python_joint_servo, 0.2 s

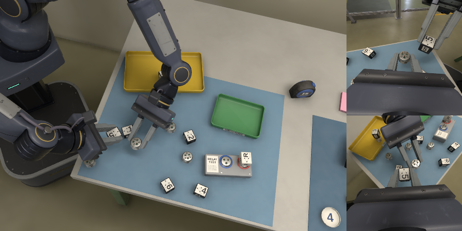R joints -47 70 -23 67 -117 -49 82, 487 274 117, -6 70 -71, 100 8 0, 29. L joints 42 43 5 88 45 58 48, 520 328 79, 41 -73 -55, -87 -49 0, 32. Torso joints 514. Camera 808 243 865, -36 24 -90, 46 89 6
right.servo_j([-0.819, 1.227, -0.402, 1.173, -2.042, -0.848, 1.424])
right.gripper.move(0.029)
left.servo_j([0.726, 0.755, 0.082, 1.529, 0.790, 1.006, 0.835])
left.gripper.move(0.032)
torso.move(0.514)

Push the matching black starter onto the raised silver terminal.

right.servo_j([-0.809, 1.276, -0.406, 1.027, -2.112, -0.998, 1.437])
right.gripper.move(0.000)
left.servo_j([0.742, 0.760, 0.060, 1.498, 0.680, 1.151, 0.796])
left.gripper.move(0.022)
